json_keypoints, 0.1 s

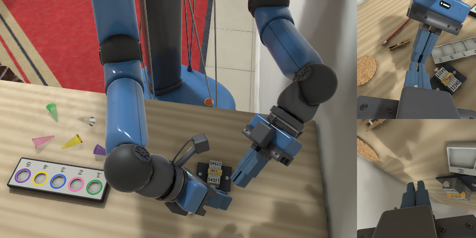R 693 -227 58, 32 66 -68, -85 -12 -51, 6. L 682 -183 94, 25 -76 -60, -95 -8 -30, 2. Camera 840 -395 635, -51 25 -82, 45 89 0
{"right": {"points": [654.5, -306.9, 140.0, 703.6, -226.0, 65.1, 681.7, -229.0, 51.9]}, "left": {"points": [651.5, -91.5, 165.4, 671.0, -183.9, 90.6, 692.3, -182.2, 97.3]}}

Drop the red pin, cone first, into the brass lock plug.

{"right": {"points": [620.5, -327.6, 125.6, 674.5, -243.2, 58.2, 653.0, -247.6, 41.1]}, "left": {"points": [634.5, -98.8, 168.1, 644.7, -188.9, 88.5, 669.5, -187.2, 93.7]}}
